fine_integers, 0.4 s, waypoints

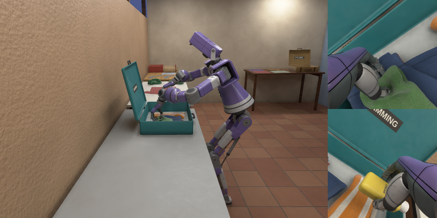R 491 -130 204, 14 0 -99, 99 0 14, 44, tips 15 17 124, 21 77 125, 4 77 125, -13 76 122. L 551 141 69, -28 0 -96, -96 0 28, 27, tips 14 -25 124, 21 -67 125, 4 -67 125, -13 -67 122. Base. Camera 454 1949 683, 3 -96 -28, -100 -2 -2
49099,-12959,20372,21458,21549,1523,4444,1498,1730,12430,2071,7672,12540,371,7676,12486,-1272,7599,12200,55114,14103,6922,20728,-20655,-2907,2732,1421,-2500,12440,2092,-6729,12486,379,-6736,12532,-1284,-6655,12187,0,0,0

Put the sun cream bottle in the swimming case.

49106,-12963,20332,21506,21486,1534,2953,1557,3534,12118,2112,6571,12325,387,7285,12402,-1214,7221,12092,56354,14142,7115,21286,-21205,-1991,3765,1449,-2108,12439,2089,-7207,12575,378,-7184,12533,-1286,-7225,12193,-14,-18,-3
